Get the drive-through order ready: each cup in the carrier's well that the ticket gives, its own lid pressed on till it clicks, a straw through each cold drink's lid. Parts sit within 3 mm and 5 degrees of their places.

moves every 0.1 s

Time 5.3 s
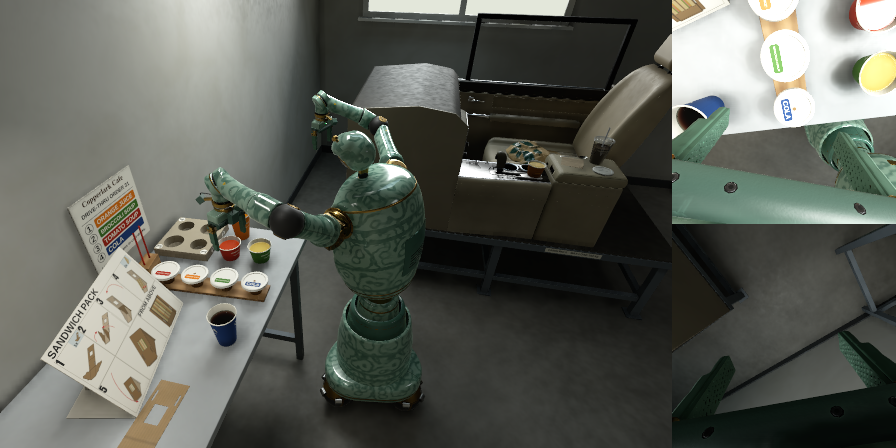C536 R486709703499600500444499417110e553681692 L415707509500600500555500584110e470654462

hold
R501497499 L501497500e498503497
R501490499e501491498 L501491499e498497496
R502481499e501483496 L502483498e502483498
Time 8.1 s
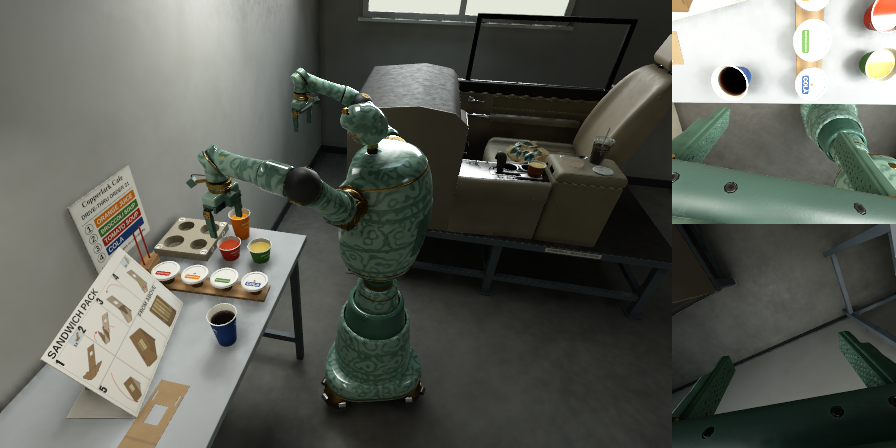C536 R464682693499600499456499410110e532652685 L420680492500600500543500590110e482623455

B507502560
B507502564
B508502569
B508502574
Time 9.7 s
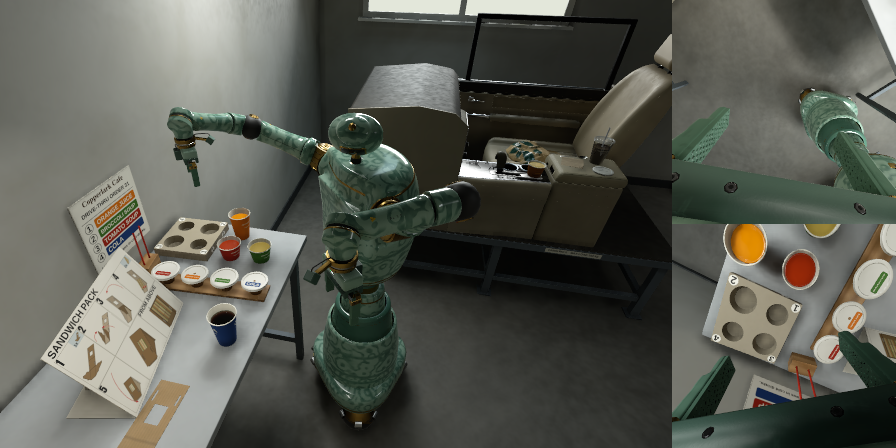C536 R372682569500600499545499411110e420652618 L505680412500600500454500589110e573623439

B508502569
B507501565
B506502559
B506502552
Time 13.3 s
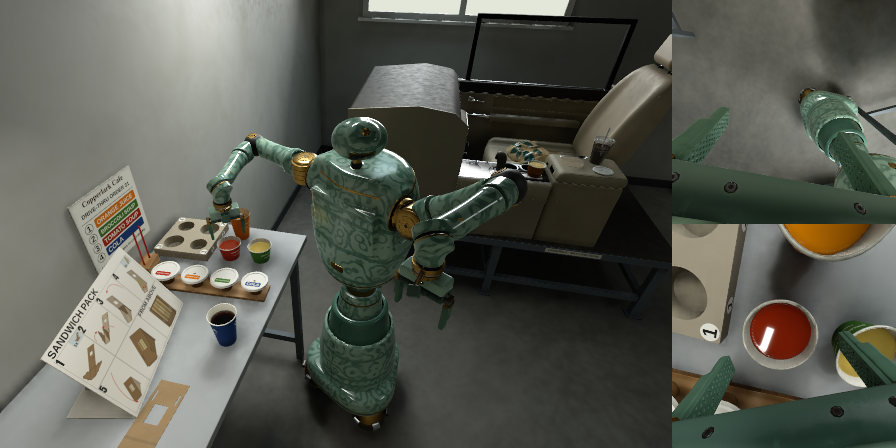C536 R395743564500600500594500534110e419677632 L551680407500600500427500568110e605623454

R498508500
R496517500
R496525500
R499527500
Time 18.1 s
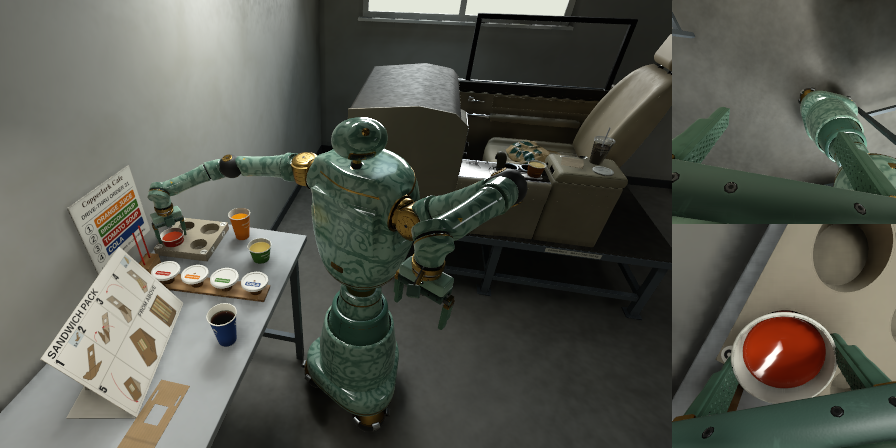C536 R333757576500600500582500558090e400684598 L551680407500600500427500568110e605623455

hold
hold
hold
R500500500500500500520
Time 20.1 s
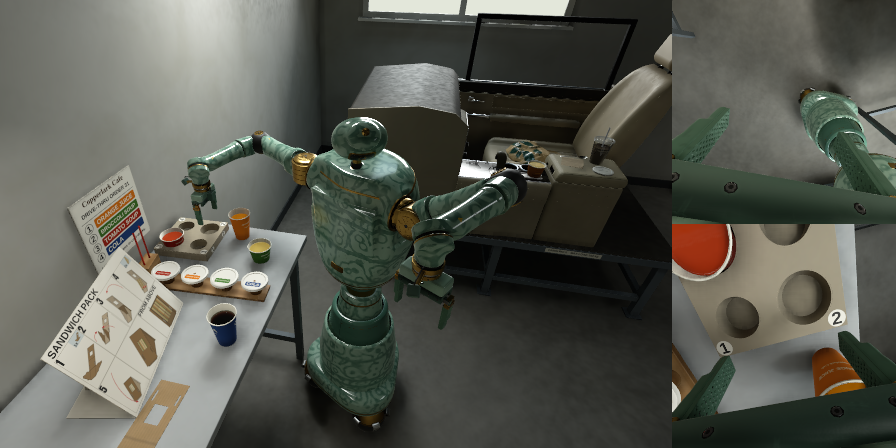C536 R373736588499600500518500598110e424676637 L551680407500600500427500568110e605623455

R560487518500467498500e544499532
R557488517500469498500e543497527
R548490515500474499500
R538491512500479499500
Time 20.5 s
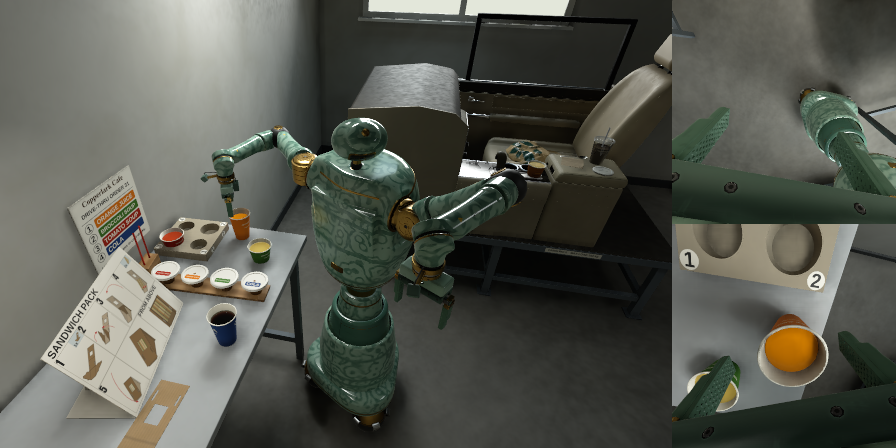C536 R395731595499600500476500597110e442675648 L551680407500600500427500568110e605624455

R527494508500485499500
R516497505500491498500
R507499502
R502499501500499499500
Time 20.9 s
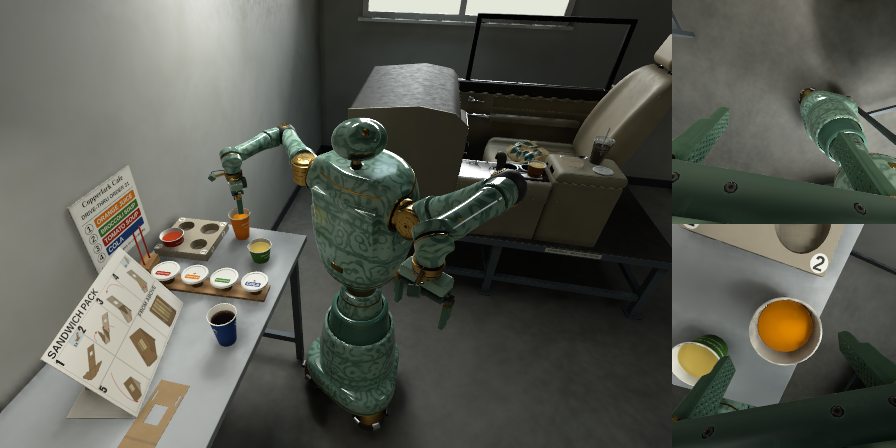C536 R401730597500600500466500594110e449673651 L551680407500600500427500568110e605624455

hold
hold
R498509501
R496519501
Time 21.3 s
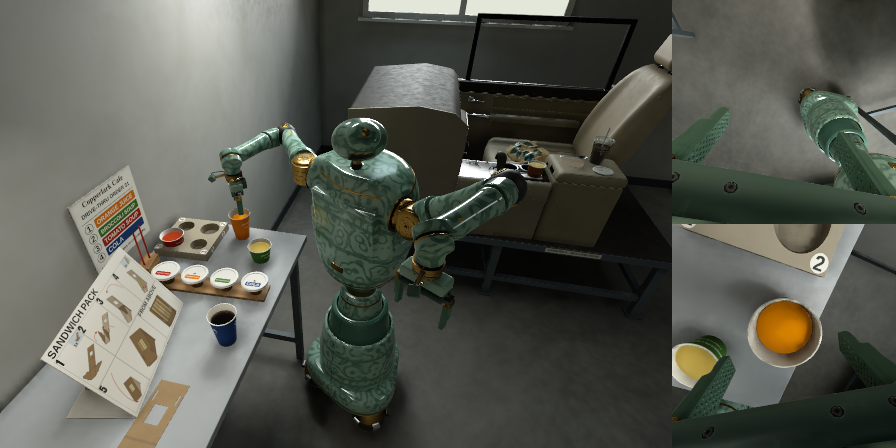C536 R401732597501600500466500594110e448674651 L551680407500600500427500568110e605624455

R496525501e497507500
R498527501500500501500e499510500
R500524501
R501518500
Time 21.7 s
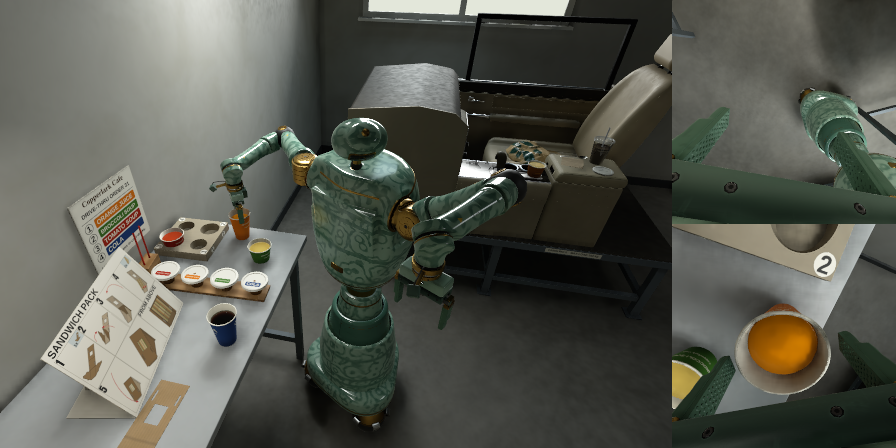C536 R400743597500600500465500594110e447677651 L551680407500600500427500568110e605624455

R500509500
R500503500
hold
R500499500500500500472
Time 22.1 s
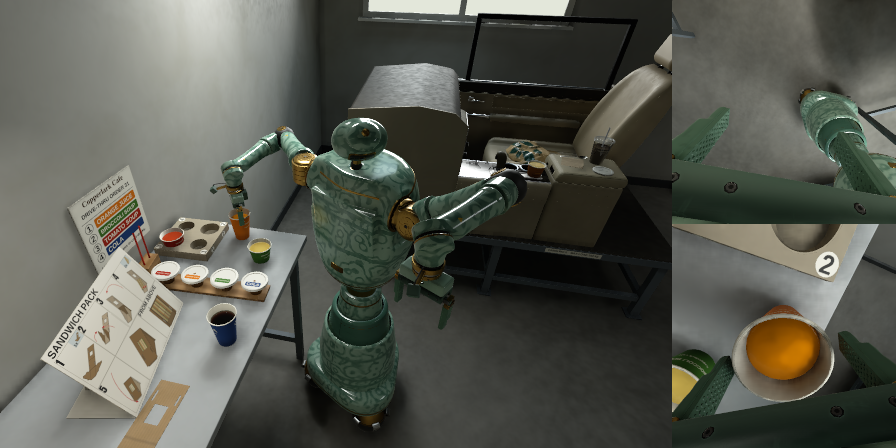C536 R400744597500600500465500594109e447677651 L551680407500600500427500568110e605624455

hold
hold
hold
hold
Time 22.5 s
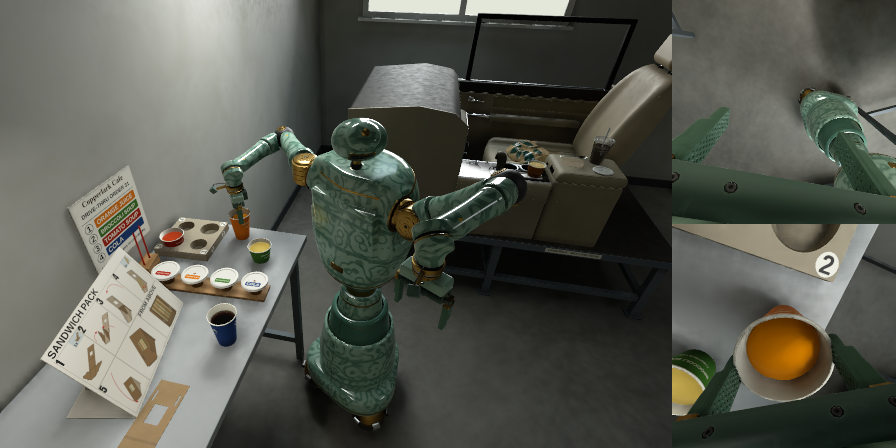C536 R400744597500600500465500594086e447677651 L551680407500600500427500568110e605624455

hold
R499489500
R497478498500498500500
R487469492500492500500
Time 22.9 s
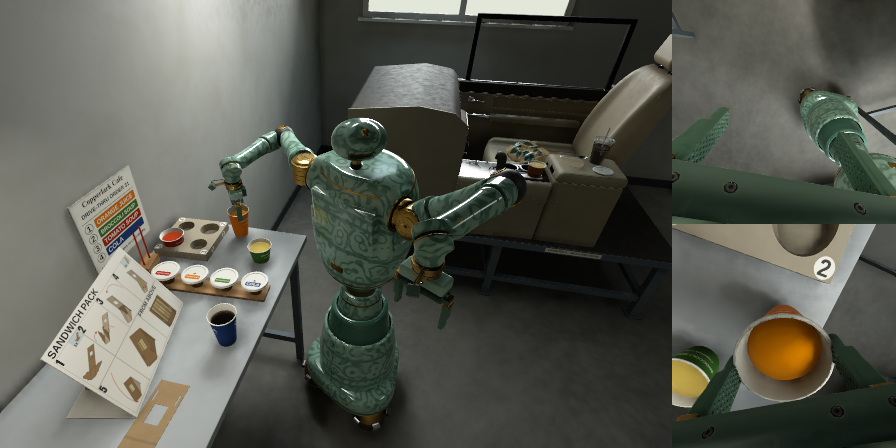C536 R399739597500600500463500593086e447676651 L550680407500600500427500568110e605624455

R476464486500486500500
R464467478500479500500e463496482
R456475473500475500500e456499475
R450481470500472501500e453501469
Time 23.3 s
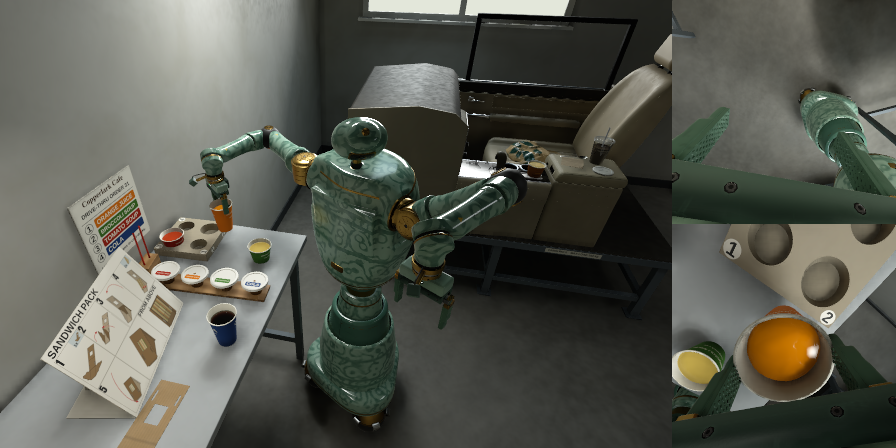C536 R383726587501600500436500577086e433673643 L551680407501600500427500568110e605623455

R451486471500471501500
R454489473499473501500
R461493477500477501500
R471496483500483501500
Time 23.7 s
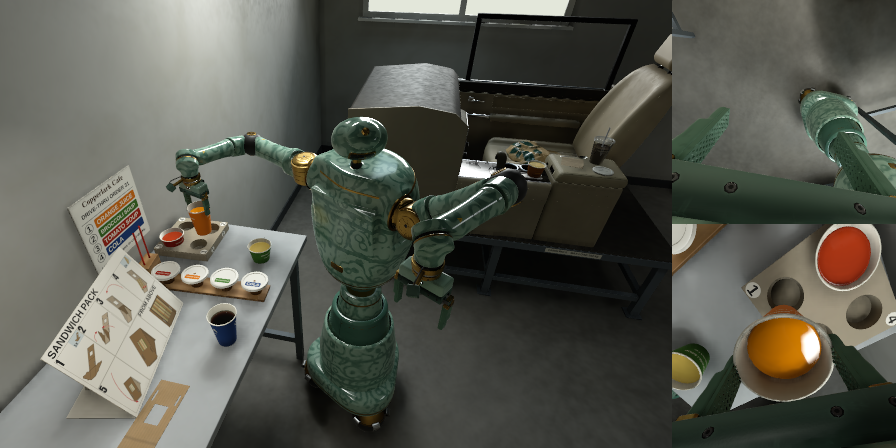C536 R366723577501600500414501552086e416675629 L550680407501600500427500568110e605623454

R481497489500489501500
R491498495500494501500
R498498499
R500498501
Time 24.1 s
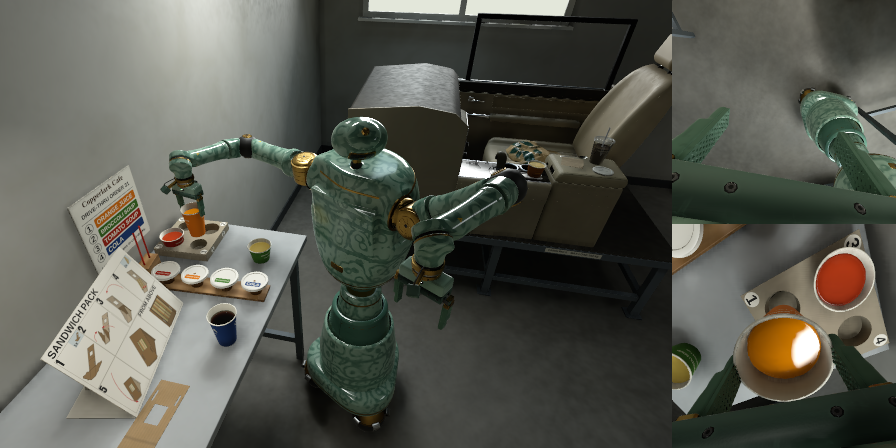C536 R361723574500600500409500542086e413675625 L550680407500600500427500568110e605623454

hold
R500500500
R500506498
R499513496
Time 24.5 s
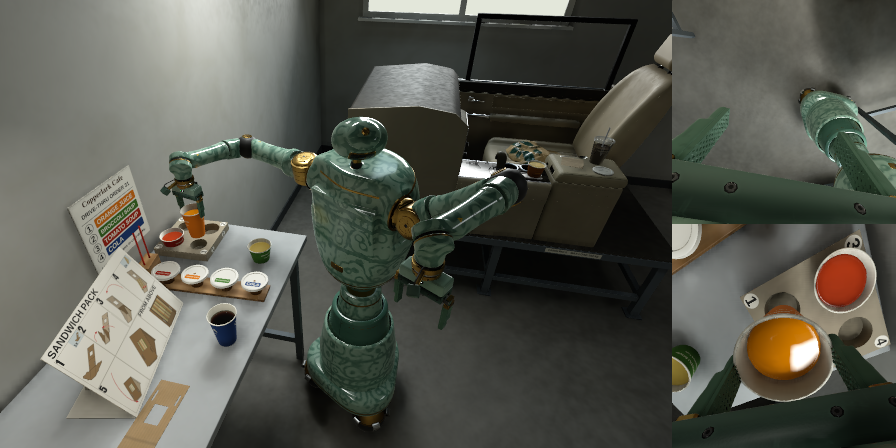C536 R361724574500600500409500542086e413676625 L550680407500600500427500568110e605623454

R498518495
R499521495
R500522496
R500521498
